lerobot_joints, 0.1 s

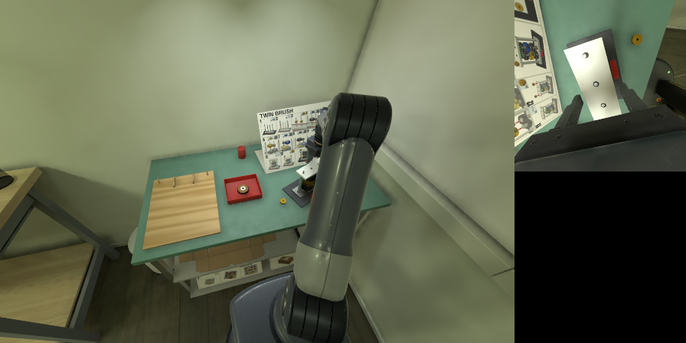R joints 30 44 69 0 67 40, 515 -268 971, -1 0 -100, -94 -34 0, 70. Torso joints 516. Base. Head -16 46. Camera 19 130 1543, 67 -19 -72, -28 -96 0
{"j1.pos": 30.5, "j2.pos": 43.9, "j3.pos": 69.3, "j4.pos": -0.1, "j5.pos": 67.1, "j6.pos": 39.9, "grip.pos": 64, "t1.pos": 516.5, "forward.pos": 0.0, "left.pos": 0.0, "turn_left.pos": 0.0, "pan.pos": -16.0, "tilt.pos": 46.0}

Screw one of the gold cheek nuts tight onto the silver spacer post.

{"j1.pos": 30.5, "j2.pos": 43.2, "j3.pos": 68.8, "j4.pos": -0.1, "j5.pos": 68.2, "j6.pos": 39.9, "grip.pos": 64, "t1.pos": 516.5, "forward.pos": 0.0, "left.pos": 0.0, "turn_left.pos": 0.0, "pan.pos": -16.1, "tilt.pos": 45.9}
